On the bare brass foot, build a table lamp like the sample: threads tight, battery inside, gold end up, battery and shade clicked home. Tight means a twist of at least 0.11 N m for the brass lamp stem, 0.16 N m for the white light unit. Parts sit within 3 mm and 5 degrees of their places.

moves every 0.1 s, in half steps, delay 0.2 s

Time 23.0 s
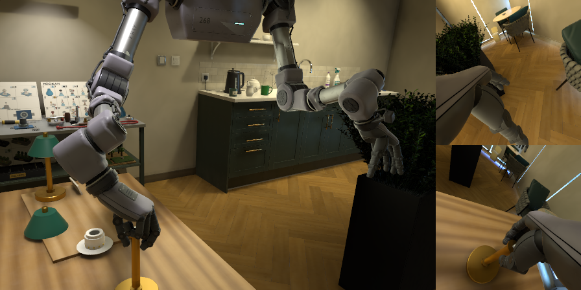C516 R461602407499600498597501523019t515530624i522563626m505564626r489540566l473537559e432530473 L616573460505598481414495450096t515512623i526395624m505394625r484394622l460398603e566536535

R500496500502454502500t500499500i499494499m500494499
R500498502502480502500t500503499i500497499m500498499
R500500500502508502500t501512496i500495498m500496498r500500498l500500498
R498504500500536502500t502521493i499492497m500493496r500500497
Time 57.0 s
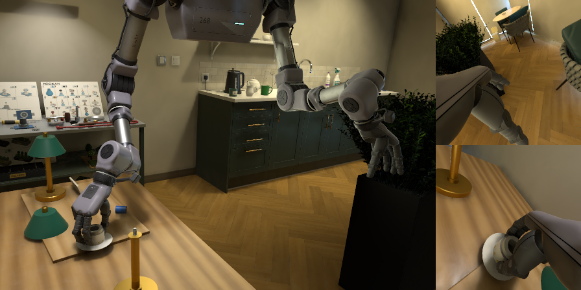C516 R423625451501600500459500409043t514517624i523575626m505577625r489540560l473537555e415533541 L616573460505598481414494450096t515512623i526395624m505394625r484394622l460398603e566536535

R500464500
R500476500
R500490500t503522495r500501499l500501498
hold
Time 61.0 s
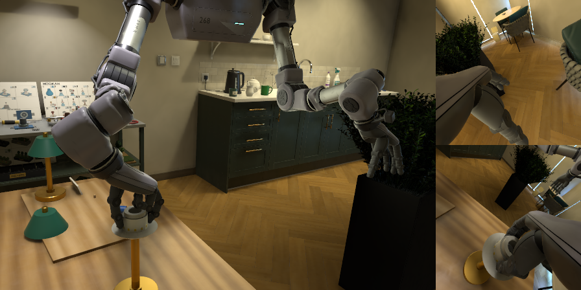C516 R461589407499600500579501561043t515517624i523575625m505576625r488543556l472540550e435527468 L616573461505598482414495449096t515512623i526395624m505394625r484394622l460398603e566536535

R500510500
R500510498500504500500
R500506500500518500500
R502504500500538500500
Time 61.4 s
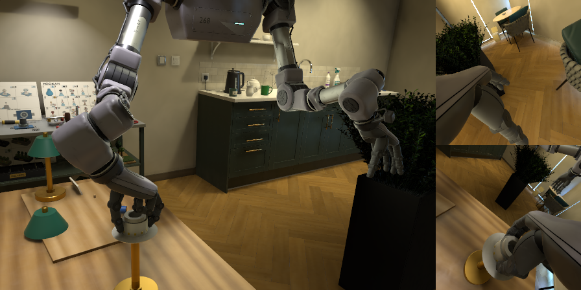C516 R461591408499600500580500561043t515517624i523575625m505576625r488543556l472540550e436527467 L616573460505598481414494450096t515512623i526395624m505394625r484394622l460398603e566536535

R502504500500562500500
R502504500498584500500
R502504502498600500500t500522496m500488497
R502504500500608498500
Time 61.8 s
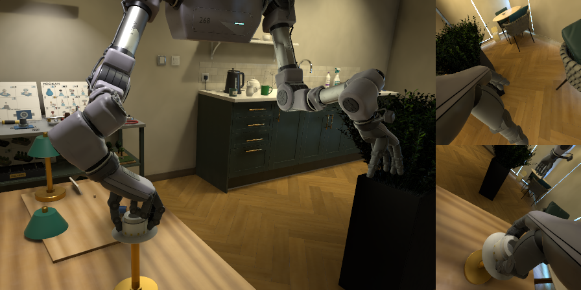C516 R461591407499600500597501522043t516517624i523575625m505576625r488543556l472540550e426530476 L616573460504598481414494450096t515512623i526395624m505394625r484394622l460398603e566536535

R502504500500608498500
R502504500498604498500
R502504500498602500500
R502504498498602500500
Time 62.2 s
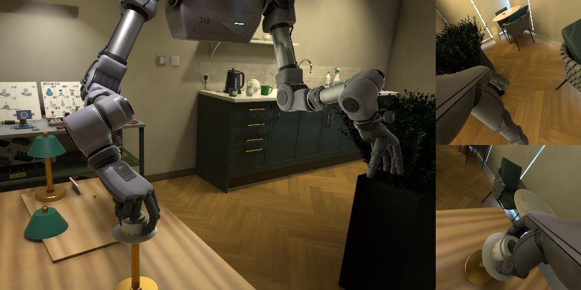C516 R462591407499600501589501455043t515517624i523574625m505576625r488543556l472540550e418533490 L616573461504598482414494450096t515512623i526395624m505394625r484394622l460398603e567536535

R502504498498604500500
R502504498498608500500
R502504498498606502500
R500504498498606502500
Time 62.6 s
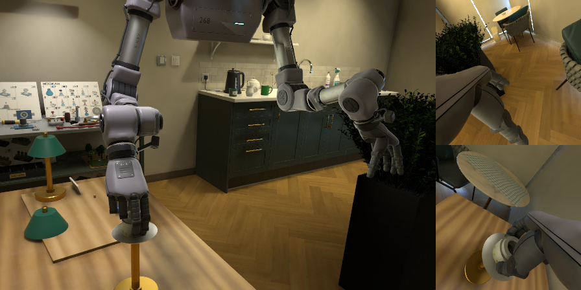C516 R462591407501600501523501403043t514516625i523574625m505575625r488543556l472540550e432541507 L616573461505598482414495449096t515512623i526395624m505394625r484394622l460398603e566536535

R500504498498608502500
R500504498500606502500
R500504498500608502500
R498504498500608502500
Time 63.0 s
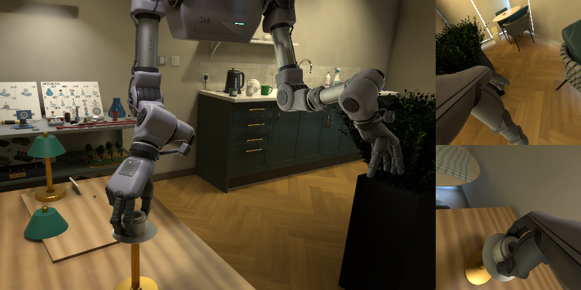C516 R462592406501600500457501410043t514516625i523574625m505575625r488543556l472540550e446543508 L616573460505598481414495450096t515512623i526395624m505394625r484394622l460398603e566536535

R498504498500608502500
R498504500500608502500
R498504500500608502500t504523495i500492499m500489497
R498504500502606500500
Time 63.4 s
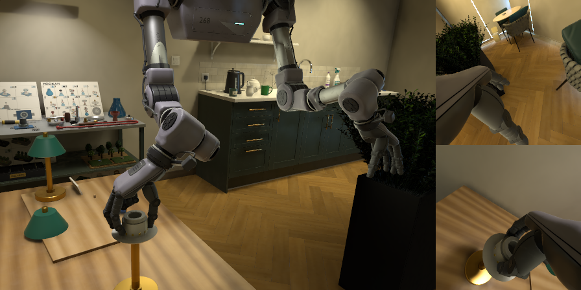C516 R461592406501600499403501478043t513516624i523574625m505576625r488543556l472540550e463538491 L616573460505598481414495450096t515512623i526395624m505394625r484394622l460398603e566536535

R500502502502586500500
R500502502502564502500
R500502500500532500500
R500502500500512500500t504522496i499490498
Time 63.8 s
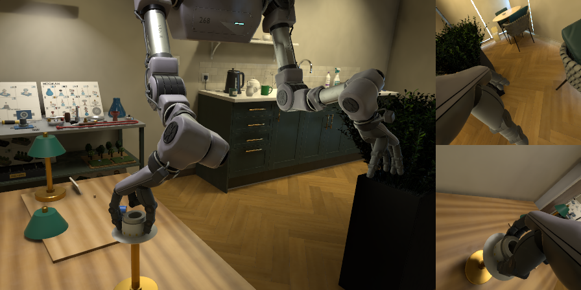C516 R461592406500600500408500540043t514517624i523575625m505576625r488543556l472540550e467530475 L616573460505598481414494450096t515512623i526395624m505394625r484394622l460398603e566536535

hold
hold
Rt503517497i499492499m500491498
Rt501506500i500497500m500497500
Rt500499500i500501500m500501500
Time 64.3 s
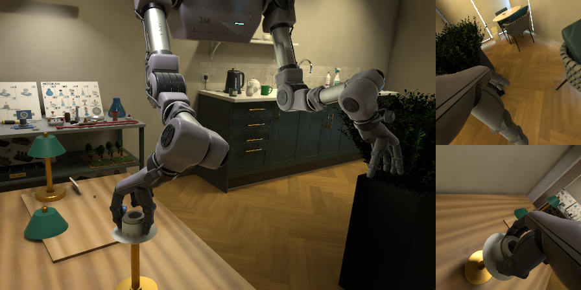C516 R461592406500600500410500544046t514516625i523576625m505578625r488543556l472540550e467529473 L616573460505598481414494450096t515512623i526395624m505394625r484394622l460398603e566536535

hold
Ri500501500m500501500
Rt500499500i500501500
Rt500497500i500503500m500503500
Rt500493500i501507500m500506500r500499503l500499503
Rt500495500i500505500r500498506l501498505
Rt501498500m500502500r500497507l501498506
Rm500499500r500499506l500499505
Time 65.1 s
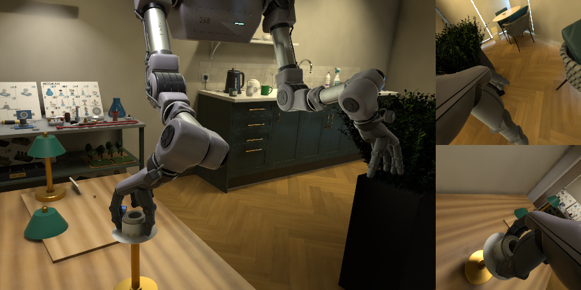C516 R461592406500600500410500544053t514513624i523580625m505581625r488542556l472540551e467529473 L616573460505598481414494450096t515512623i526395624m505394625r484394622l460398603e566536535

Rr500500504l500500504
hold
Rr500500502
R500500500500496500500
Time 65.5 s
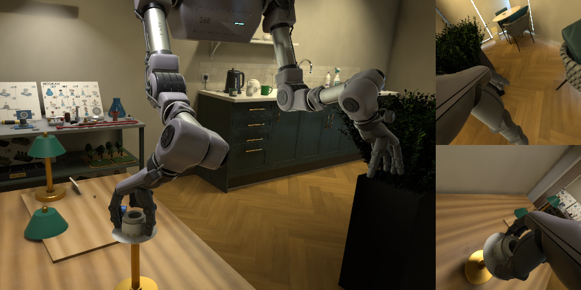C516 R461592406500600500410500544057t515510624i524583625m505583625r489540564l473538558e467529473 L616573460505598481414494450096t515512623i526395624m505394625r484394622l460398603e566536535

R500500500500476500500
R500500500500452500500
R502502502500426500500
R502502500500406500500
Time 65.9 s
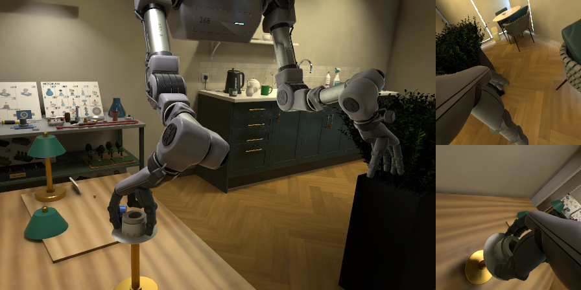C516 R461592406500600500404500527057t515510624i524583625m505583625r489540566l473538559e467532478 L616573460505598481414494450096t515512623i526395624m505394625r484394622l460398603e566536535

R502502502500396500500
R500500502498398500500
R500498502498396500500
R500500502498394500500
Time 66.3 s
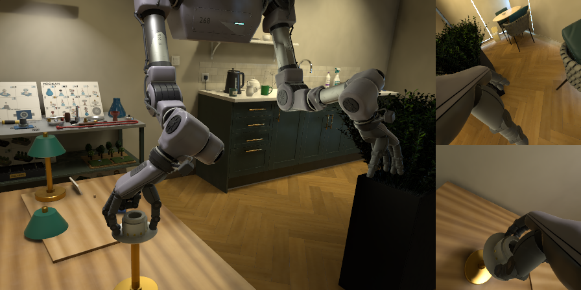C516 R461592406500600501406501466057t515510624i524583625m505583625r489540566l473538559e463538491 L616573460504598482414494450096t515512623i526395624m505394625r484394622l460398603e566536535

R500500500498396498500
R500498502500396498500
R500498502500396498500
R500500502500396498500
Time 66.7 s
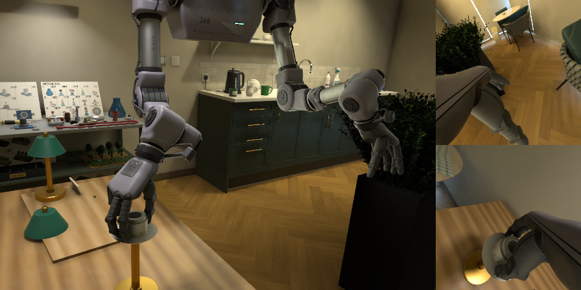C516 R462592407499600501467501406057t515510624i524583625m505583625r489540566l473538559e447543508 L616573461504598482414494450096t515512623i526395624m505394625r484394622l460398603e566536535

R500500500500398498500
R500498500499396496500
R500498500501400496500
R500496500502400498500
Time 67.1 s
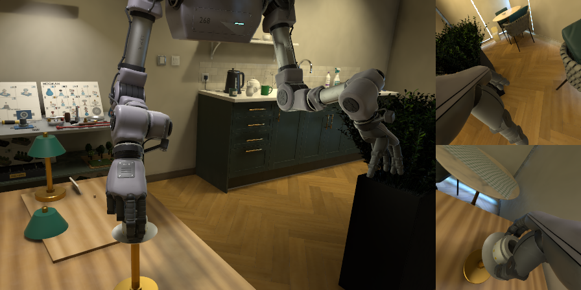C516 R462592407499600500542501409057t515510624i524583625m505583625r489540566l473538559e428540506 L616573460504598481414494450096t515512623i526395624m505394625r484394622l460398603e566536535

R500496500502400498500
R500498500502400498500
R498498498502398498500
R500496498503396497500
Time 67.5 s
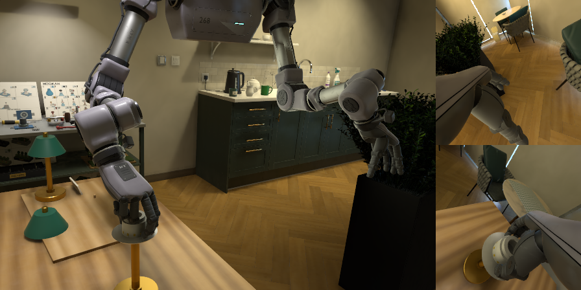C516 R462592407498600499592501462057t515510624i524583625m505583625r489540566l473538559e418534492 L616573460505598481414494450096t515512623i526395624m505394625r484394622l460398603e566536535

R500496498503394497500
R500496498503398497500t500502500i500498500m500498500
R500498500502396500500t500505500i500495500m500495500
R502498500502398502500m500495500
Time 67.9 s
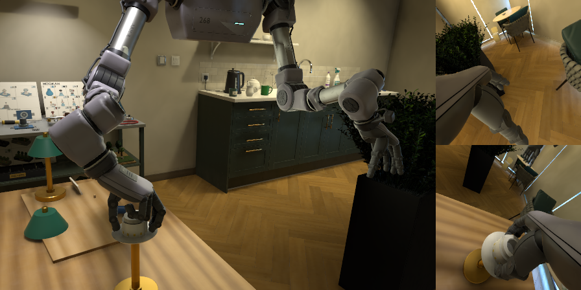C516 R461592407500600499593500536056t515511624i524582625m505582625r489540566l473538559e429529473 L616573460505598481414495449096t515512623i526395624m505394625r484394622l460398603e566536535

R502496502502416502500t500505500i500495500m500495500
R502496502502440502500t500504500i500495500m500495500
R500498502502468502500t500499500i500499500m500495500
R500498500502492502500t500505499i500498499m500498499
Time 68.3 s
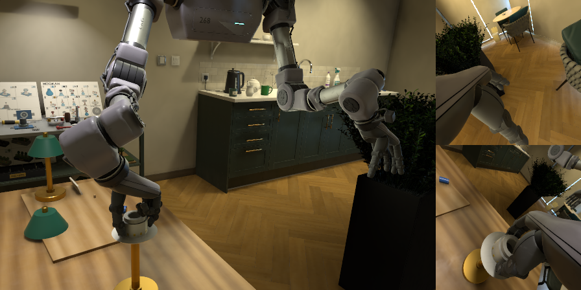C516 R461592407501600499555500584047t515515625i523577626m505577626r489540566l473538559e445523461 L616573460505598481414495449096t515512623i526395624m505394625r484394622l460398603e566536535

R498500500502522502500t500514498i500494499m500495498r500500497l500500498
R498502500500548502500t501522496i499490498m500492497
R500504502500574500500t502522496i499490499m500491498r500500497l500500497
R500506502500596500500t503522495i499488498m500489497r500500497
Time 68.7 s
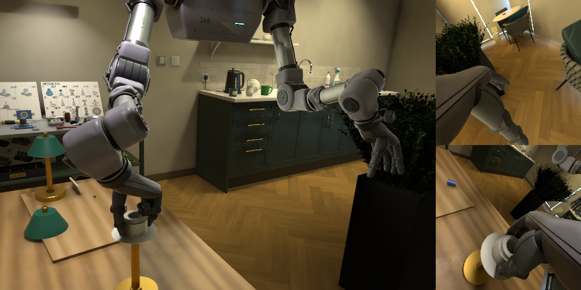C516 R461592407500600500560500580045t514516624i523577625m505576625r489540565l473538558e445523461 L616573460505598481414494450096t515512623i526395624m505394625r484394622l460398603e566536535

R500504502500606500500t503522496r500500497l500500498
R501504504500606498500r500500497l500500498
R501504504500604498500r500500497l500500498
R501504504500606498500
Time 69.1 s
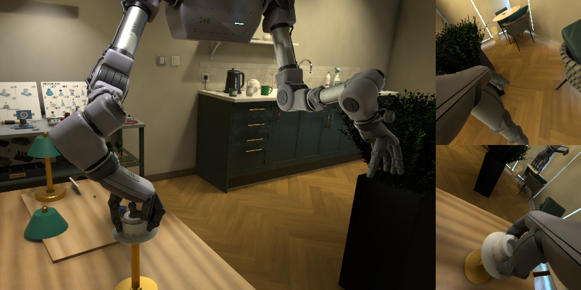C516 R461592407499600500599501514044t514517624i523576625m505575625r489540560l473538555e424531478 L616573460504598481414494450096t515512623i526395624m505394625r484394622l460398603e567536535

R503504503500602498500t504522496r500501497l500501498
R502504502500604498500
R502504502498602498500
R502504502498600498500m500490498r500501499l500501498
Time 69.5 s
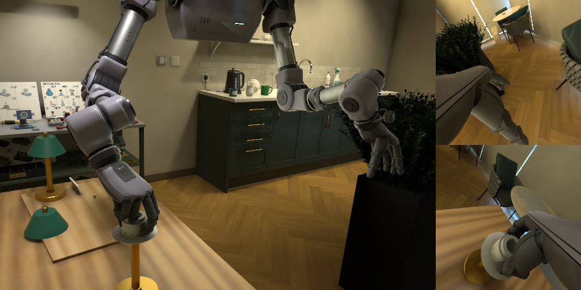C516 R461592407499600501586501449044t514517624i523576625m505575625r488541557l473538553e418534492 L616573460504598481414494450096t515512623i526395624m505394625r484394622l460398603e567536535

R502504502498600500500
R504504501498602500500
R504504501500606500500
R504504499500608500500
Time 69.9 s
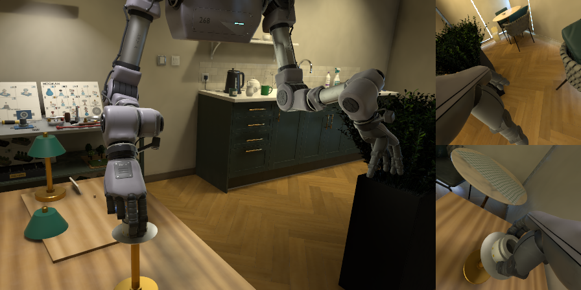C516 R461592407500600500520500402044t515517624i523576625m505575625r488542556l472540551e432542508 L616573460505598481414494450096t515512623i526395624m505394625r484394622l460398603e566536535

R504504499500608502500
R504504499498606502500
R502504500498604502500
R502504500500606500500
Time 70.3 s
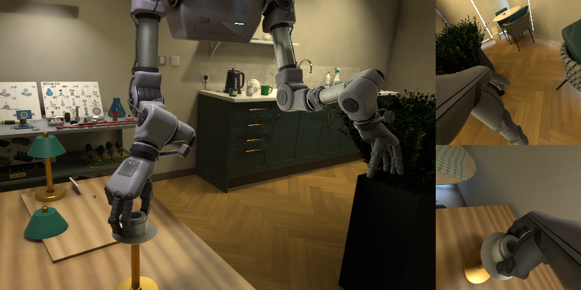C516 R461592407500600500445500417044t514516624i523576625m505575625r488542556l472540551e451543506 L616573460505598481414495450096t515512623i526395624m505394625r484394622l460398603e566536535

R502504498500606500500
R502504498500606502500
R502502498502606502500
R500500498502602500500t504517497i499492499m500493498r500501500
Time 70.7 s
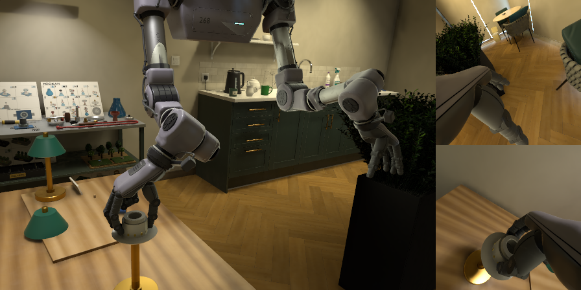C516 R461592407501600499405500470044t514516624i523575625m505575625r488542556l472540551e461540495 L616573461505598481414495450096t515512623i526395624m505394625r484394622l460398603e566536535

R500498498500584500500t501506500i500497500m500497500
R502498498500562502500t500499500i500501500m500499500r500499500
R500498498502532500500m500501500r500499500
R500498498502512500500t501499500i500501500
